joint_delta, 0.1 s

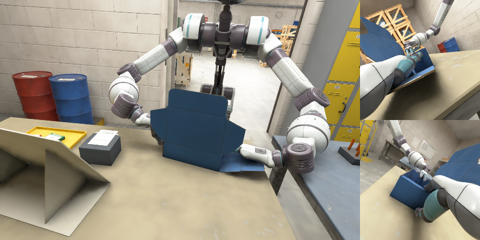R joints 69 43 -53 84 116 -61 -74, 722 -125 29, 2 41 -91, 4 91 41, 16, tips 22 42 152, 30 79 155, 6 79 154. L joints 67 41 -52 72 126 -72 -86, 709 164 -18, -9 -50 -86, 0 86 -51, 37, tips 75 -127 92, 38 -178 119, 6 -190 125. Torso joints 459. Base. Camera 1394 99 498, -87 -23 -44, -28 96 6

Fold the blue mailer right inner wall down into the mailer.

R525499475509456500542491t501510498i499492497m500498499 L505498488496483503511485t497499500i503505506m495506506 B500500500
